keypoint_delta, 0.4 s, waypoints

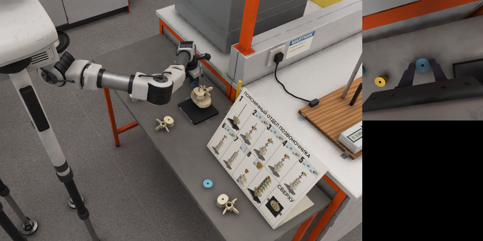R 71 1154 1258, 17 98 12, 55 0 -83, 42. Base. Camera 1171, 0 75 66, 100 -1 0

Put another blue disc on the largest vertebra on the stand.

R500499500502500495497501503 B500500500
